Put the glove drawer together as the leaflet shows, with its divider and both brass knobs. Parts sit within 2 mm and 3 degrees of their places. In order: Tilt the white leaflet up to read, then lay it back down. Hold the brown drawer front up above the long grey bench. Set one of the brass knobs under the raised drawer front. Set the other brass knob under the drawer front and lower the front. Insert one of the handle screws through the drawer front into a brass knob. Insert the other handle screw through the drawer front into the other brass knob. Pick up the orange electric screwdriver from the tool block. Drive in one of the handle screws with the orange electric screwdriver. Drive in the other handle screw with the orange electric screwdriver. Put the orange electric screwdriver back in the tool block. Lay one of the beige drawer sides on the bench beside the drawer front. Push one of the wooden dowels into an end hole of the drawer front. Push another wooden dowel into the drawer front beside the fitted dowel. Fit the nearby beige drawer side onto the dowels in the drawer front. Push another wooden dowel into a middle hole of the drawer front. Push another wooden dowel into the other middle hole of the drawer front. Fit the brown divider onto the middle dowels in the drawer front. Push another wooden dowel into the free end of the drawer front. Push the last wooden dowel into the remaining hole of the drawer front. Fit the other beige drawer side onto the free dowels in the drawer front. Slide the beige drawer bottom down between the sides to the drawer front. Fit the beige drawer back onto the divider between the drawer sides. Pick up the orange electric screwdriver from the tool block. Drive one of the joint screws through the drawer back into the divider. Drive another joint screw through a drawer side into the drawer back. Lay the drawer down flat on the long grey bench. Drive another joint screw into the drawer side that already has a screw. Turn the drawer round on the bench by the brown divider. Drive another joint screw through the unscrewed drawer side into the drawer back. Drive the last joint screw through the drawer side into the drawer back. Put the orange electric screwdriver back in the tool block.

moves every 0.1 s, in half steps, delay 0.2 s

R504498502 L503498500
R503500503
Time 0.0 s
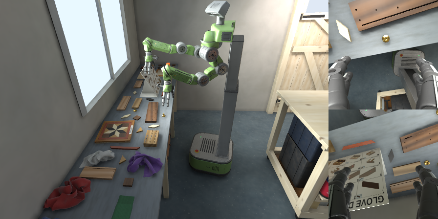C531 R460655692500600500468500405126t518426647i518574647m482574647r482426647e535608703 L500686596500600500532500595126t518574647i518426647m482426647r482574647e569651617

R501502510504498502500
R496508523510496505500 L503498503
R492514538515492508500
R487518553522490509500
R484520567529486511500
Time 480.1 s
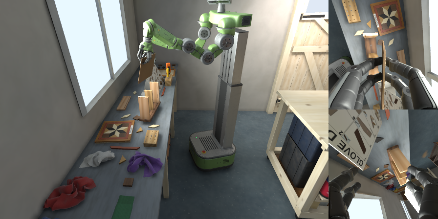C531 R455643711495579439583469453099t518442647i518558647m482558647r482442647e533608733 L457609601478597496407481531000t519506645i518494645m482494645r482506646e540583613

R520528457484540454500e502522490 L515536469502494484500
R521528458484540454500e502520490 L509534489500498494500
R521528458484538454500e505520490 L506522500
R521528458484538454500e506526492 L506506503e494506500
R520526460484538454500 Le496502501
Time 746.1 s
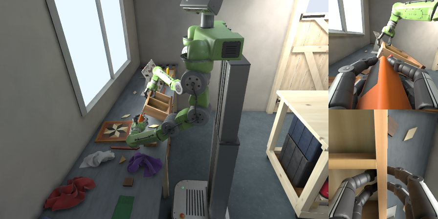C531 R456693628460592503409460507007t518489645i518511646m482511646r482488645e527642564 L451690541510498600600500490015t520515644i518483645m482481645r482518645e505647456

R486518500499498484500
R483522499499498482500
R483526499498500480500
R482530498498500477500
R482532498498500477500
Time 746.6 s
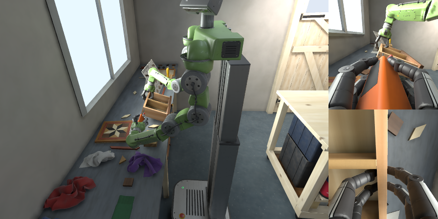C531 R452699628471596502404471507007t518489645i518511646m482511646r482488645e521641568 L450690541510499600600500490015t520515644i518483645m482481645r482518645e505647456

R483532499498498477500
R486530500499498479500
R489526497499500482500
R490524498498500483500
R493522498499498484500
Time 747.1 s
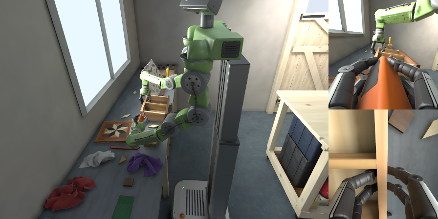C531 R448709629491600501401491508007t518489645i518511646m482511646r482488645e509637575 L450690541510499600600500490015t520515644i518483645m482481645r482518645e505647456

R496516498499498487500
R497508497500500492500
R500502497500500494500
hold
hold
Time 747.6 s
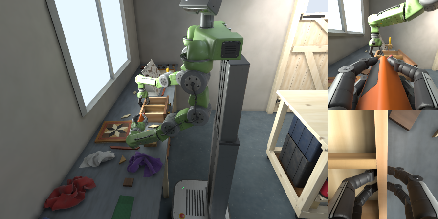C531 R446715629504600500400504508007t518489645i518511646m482511646r482488645e501634580 L450690541510499600600500490015t520515644i518483645m482481645r482518645e505647456

R503494497
hold
R503498497t500523487i500466479m500467479r500532480 L501494499500502506500
Rt500504499i500493498m500493498r500507498 L500488500501510518500
Rt500499500i500501500m500501500r500499500 L498480504502518531500
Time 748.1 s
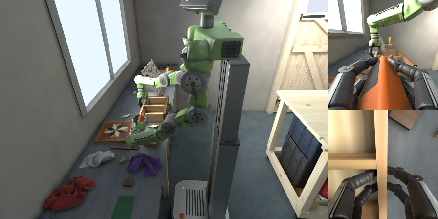C531 R445716629505600500400505508007t518489645i518511646m482511646r482488645e500633580 L451690541510499600600500490015t520515644i518483645m482481645r482518645e505647456

Rt500499500i500501500m500501500 L497474506500526541500
Rt500499499i500501499m500501499r500499499 L497472508501530548500
Rt500498499i500501499m500501499r500499499 L494470508501532551500
R503492497t500492500i500508500m500508500r500493500 L497468508503532552500
R502474496t500488500i500514500m500514500r500487500 L498466507503532552500e453470523
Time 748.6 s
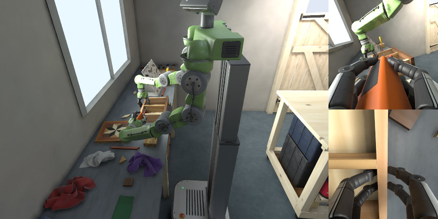C531 R445716629505600500400505508013t518486646i518514646m482514646r482485646e500633581 L450685543529503596590532471015t520515644i518483645m482481645r482518645e497645459

R500454497t500491501i500511501m500511501r500490501 L498468507503532552500e454468524
R499434499i500505501 L497468506503534552500e457466524
R501426501t501499501 L497468506501534551500e461470526
R508424506e497484503 L496466507501534551500e467466526
R522438518e507484510 L497468508501534551500e481478515
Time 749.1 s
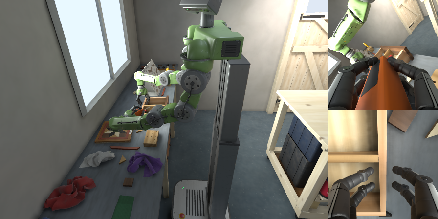C531 R445706629505600500400505508036t518474646i518526647m482526647r482474646e500631580 L449678545551520584554568451015t520515644i518483645m482481645r482519645e486638464

R543462537 L497468508501536551500e476470528
R555486547 L498468507501536551500e479466528
R551496543 L498466507501536551500e485466528
R536498527 L500468508501536551500e492472527
R518496510 L497466508503536550500e495472527
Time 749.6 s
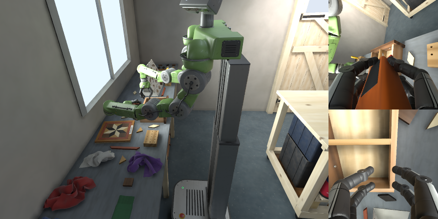C531 R453696637505600499400505508036t519474647i518526647m482526647r482474646e504628582 L448671547560545566502582443015t520515644i518483645m482481645r482519645e480631471

L498468507503536550500e499476525
L498466507503536550500
L501466507503536550500
L501466507503534550500
L501468507501536551500
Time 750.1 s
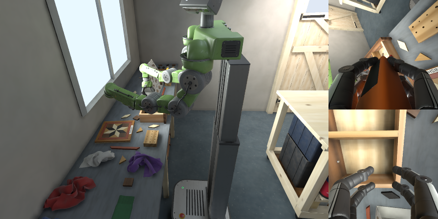C531 R456695640505600500400505508036t519474647i518526647m482526647r482474646e506628583 L447664549553569549448572453015t520515644i518483645m482481645r482519645e480625477

L501468507500536550500
L500466506501536548500
L498468504501536548500
L498468504503538550500
L500468506503538550500
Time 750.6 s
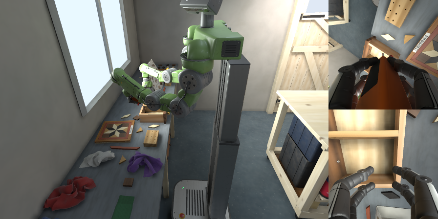C531 R457695640505600499400505508036t519474647i518526647m482526647r482474646e506628583 L446657551531588536411540478015t520515644i518483645m482481645r482518645e485624482

L500468506501538548500
L501466507501538548500
L503466506500538547500
L503468506500538547500
L501470504500536547500
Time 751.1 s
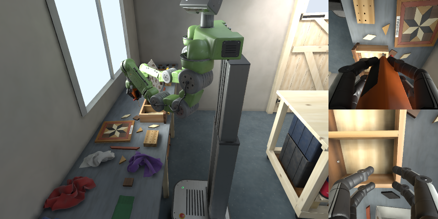C531 R457695640505600500400505508036t519474647i518526647m482526647r482474646e506628583 L444649553501595532401497512015t520515644i518483645m482481645r482518645e491627485

L500468503500536547500
L501472504500532541500
L501476501499526534500
L501484501499518523500
L501490499500510511500
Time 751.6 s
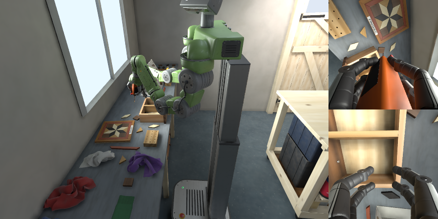C531 R457695640505600500400505508036t519474647i518526647m482526647r482474646e506628583 L443642555475590536418461541015t520515644i518483645m482481645r482518645e497634487

hold
hold
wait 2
R503498497
R504500496
hold
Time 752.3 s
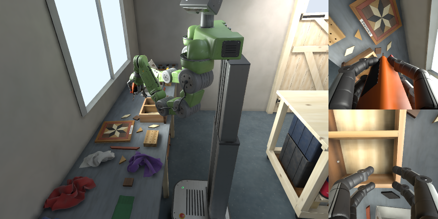C531 R456695640505600500400505508036t519474647i518526647m482526647r482474646e506628583 L443641555470588537424455546015t520514644i518483645m482481645r482518645e498636487

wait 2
B500499500
B498495499
B496489498
B493482496
B491476495
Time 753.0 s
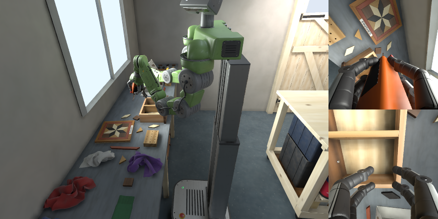C531 R457696640505600500400505508036t519474647i518526647m482526647r482474646e507628584 L443641556471588537423455546015t520514644i518483645m482481645r482518645e499636487

B489470493
B487464493
B485459491
B483455491
B482451489
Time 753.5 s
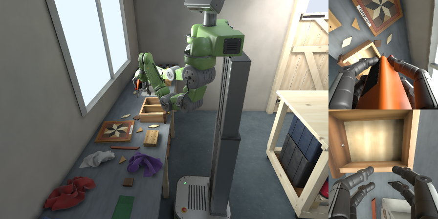C531 R467696655505600500401505510036t519474647i518526647m482526647r482474646e515628597 L451641571471588538424455548015t520514644i518483645m482481645r482518645e505636501

B481447489
B479444488
B478443488
B478442488
B478441488
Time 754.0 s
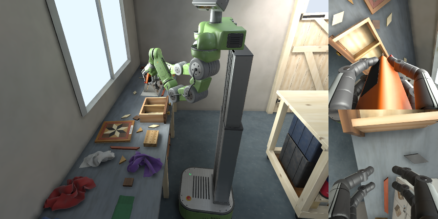C531 R485696683505600499401505514036t519474647i518526647m482526647r482474646e531628624 L466641600473588539426455550015t520514644i518483645m482481645r482518645e518636528

B478441488
B479443488
B480445488
B480447488
B481450489
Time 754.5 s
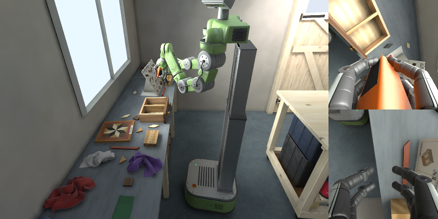C531 R509696715505600499402505518036t519474647i518526647m482526647r482474646e552628653 L486641632474588540429455554015t520514644i518483645m482481645r482518645e534636558

B483455490
B485460492
B487465493
B489470494
B492476495
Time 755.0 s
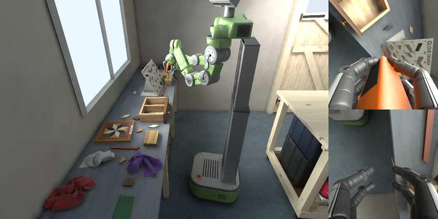C531 R530696741505600499403505522036t519474647i518526647m482526647r482474646e570628677 L504641659476588541431455556015t520514644i518483645m482481645r482518645e549636583

B494482496
B496489497
B498495499
B501496499
B505491498
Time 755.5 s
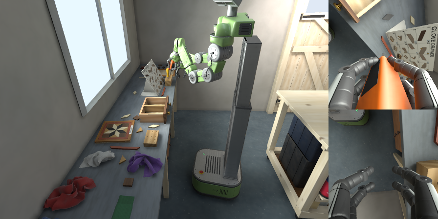C531 R539696752505600499403505524036t519474647i518526647m482526647r482474646e579628688 L512641671477588541432455558015t520514644i518483645m482481645r482518645e556636594

B510483496
B514476495
B517469493
B519463492
B522458490
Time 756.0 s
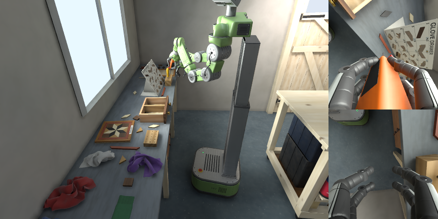C531 R539695758505600499403505525036t519474647i518526647m482526647r482474646e578628696 L511641677477588542432455558015t520514644i518483645m482481645r482518645e554636602

B525454489
B528450488
B529447488
B531444487
B531443487
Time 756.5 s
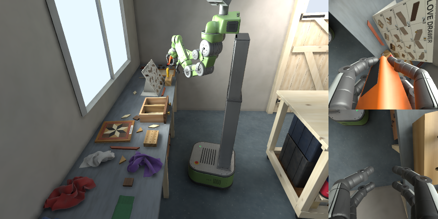C531 R540696787505600499404505528036t519474647i518526647m482526647r482474646e577628721 L509641707479588542434455561015t520514644i518483645m482481645r482518645e549636628

B532442486
B531442486
B531442486
B530445487
B529448488
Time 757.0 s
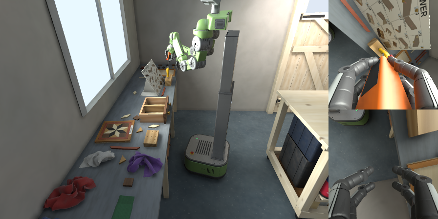C531 R542696824505600498406505533036t519474647i518526647m482526647r482474646e576628756 L507641745481588543437455564015t520514644i518483645m482481645r482518645e544636665

B526452489
B524455490
B522461491
B519466492
B515473494
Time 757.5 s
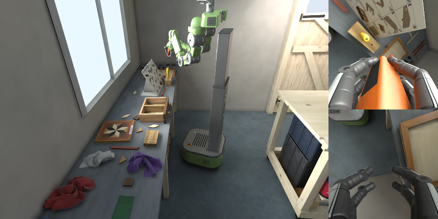C531 R545696856505600498407505537036t519474647i518526647m482526647r482474646e576628787 L507641779483588544440455566015t520514644i518483645m482481645r482518645e541636697

B511479495
B507486497
R502494493 B504493498
hold
hold
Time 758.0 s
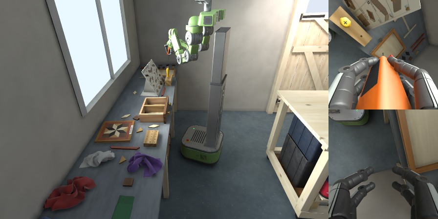C531 R548696873505600498408505539036t519474647i518526647m482526647r482474646e577628802 L508641797484588544442455568015t520514644i518483645m482481645r482518645e540637713

hold
hold
hold
hold
hold
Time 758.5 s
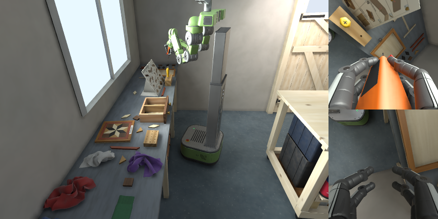C531 R548695872505600498408505539036t519474647i518526647m482526647r482474646e577628803 L508641796484588545442455567015t520514644i518483645m482481645r482518645e539636714

hold
hold
L497520494487500495500
L493550496473498492500
L489576494459498486500
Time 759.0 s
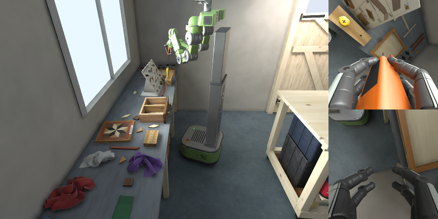C531 R548696873505600498408505539036t519474647i518526647m482526647r482474646e577628803 L508641797484588544442455568015t520514644i518483645m482481645r482518645e539636714

L486590494452498484500
L487592493454498483500
L490582490459496486500
L495564489475498491500
L499548490489500497500
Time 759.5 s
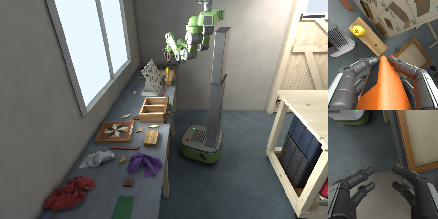C531 R548696873505600498408505539036t519474647i518526647m482526647r482474646e577628803 L505661795495599511437488577015t520515644i518483645m482481645r482518645e535629722

L502526493
hold
hold
hold
hold
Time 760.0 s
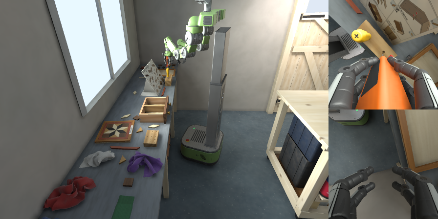C531 R548696873505600498408505539036t519474647i518526647m482526647r482474646e577628803 L505673794499600499436500577015t520515644i518483645m482481645r482518645e534629724

hold
hold
L500496497
hold
hold
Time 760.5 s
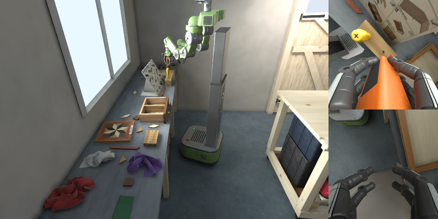C531 R548696873505600498408505539036t519474647i518526647m482526647r482474646e577628803 L505673794498600499436500577015t520515644i518483645m482481645r482518645e534629724

hold
L503508497
L503520500
L504522499
L501514499
L502510496
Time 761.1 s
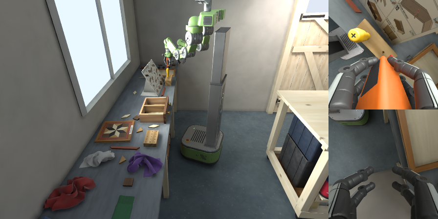C531 R548696873505600498408505539036t519474647i518526647m482526647r482474646e577628803 L505676794499600499436500577015t520515644i518483645m482481645r482518645e534629724

L502508496
L502504496
hold
hold
hold
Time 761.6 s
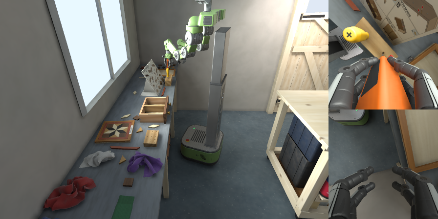C531 R548696873505600498408505539036t519474647i518526647m482526647r482474646e577628803 L505679794499600499436500577015t520515644i518483645m482481645r482518645e534631724

L502518496
L502540496
L502550496
L501542499
L503532497
L503522497
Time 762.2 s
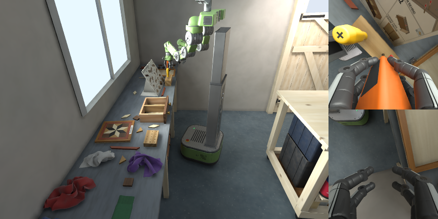C531 R548696873505600498408505539036t519474647i518526647m482526647r482474646e577628803 L505686794498600499436500577015t520515644i518483645m482481645r482518645e534633723

L502516496
L502514496
hold
L503500497
hold
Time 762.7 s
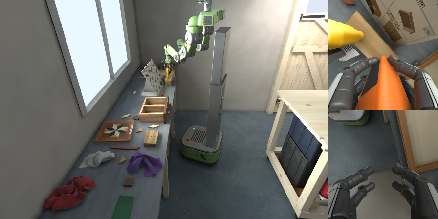C531 R548696873505600498408505539036t519474647i518526647m482526647r482474646e577628803 L505693794498600499436500577015t520515644i518483645m482481645r482518645e535634723

hold
L500498497t499477487i499537477m499539476r499462477
Lt500492497i500514495m500515495r500485495
Lt500501500i500500501m500500501r500500501
L503498497t500501500i500499500m500499500r500501500
Lt499501499i500499499m500499499r500501499
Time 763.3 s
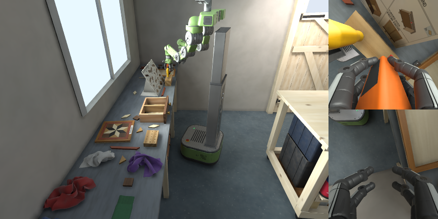C531 R548696873505600498408505539036t519474647i518526647m482526647r482474646e577628803 L505694794498600499436500577017t521515644i518482645m482480646r482519646e535634723

Lt499501499i500499499m500499499r500501499
Lt499506501i500494500m500495500r500505500
Lt499515502i500486501m500487500r500513501
L502500496t498523502i500479501m500481500r500517501
Lt499515501i500486500m500488500r500512500
Lt499506500i500494500r500506500
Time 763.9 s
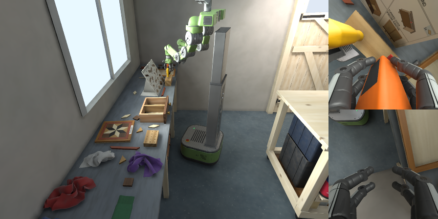C531 R548696873505600498408505539036t519474647i518526647m482526647r482474646e577628803 L505694795498600499436499577033t520524645i518475646m482473646r482526646e535635723

hold
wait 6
L502496496
L502482496
L500464497
L500442497
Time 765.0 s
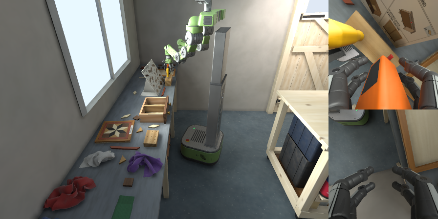C531 R548696873505600498408505539036t519474647i518526647m482526647r482474646e577628803 L505693794498600499436500577061t518538646i518462646m482462646r482538647e535635723

L502428496
L503420497
L501422499
L500436497500500500500
L500450497
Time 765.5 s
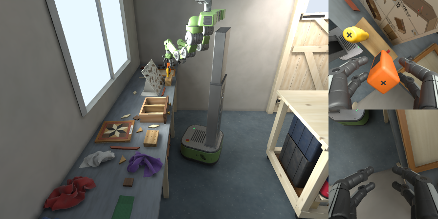C531 R548696873505600498408505539036t519474647i518526647m482526647r482474646e577628803 L505677794498600500436499577060t518538646i518462646m482462646r482538647e534631724

L502458496e497482508
L502458496e495482510
L502452496
L503444497
L511450495
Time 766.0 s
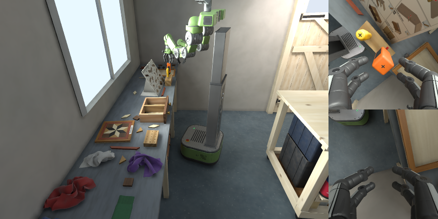C531 R548696873505600498408505539036t519474647i518526647m482526647r482474646e577628803 L505665794498600500436499577060t518538646i518462646m482462646r482538647e534626726

L519460494
L514478495
hold
L503498497
hold
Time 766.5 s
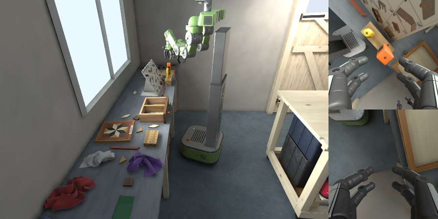C531 R548696873505600498408505539036t519474647i518526647m482526647r482474646e577628803 L507655794498600500436499577060t518538646i518462646m482462646r482538647e534619726

hold
hold
hold
hold
hold
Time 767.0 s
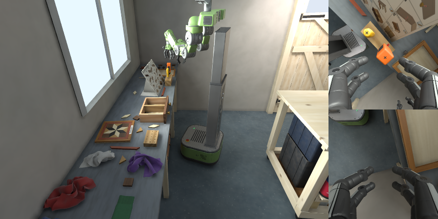C531 R548696873505600498408505539036t519474647i518526647m482526647r482474646e577628803 L507655794498600499436499577060t518538646i518462646m482462646r482538647e534619726

hold
hold
hold
hold
hold
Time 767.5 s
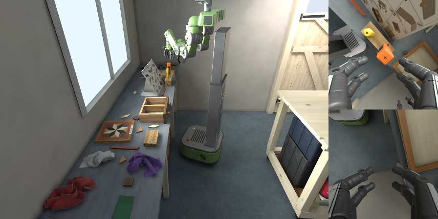C531 R548696873505600498408505539036t519474647i518526647m482526647r482474646e577628803 L507655794498600499436499577060t518538646i518462646m482462646r482538647e534619726

done
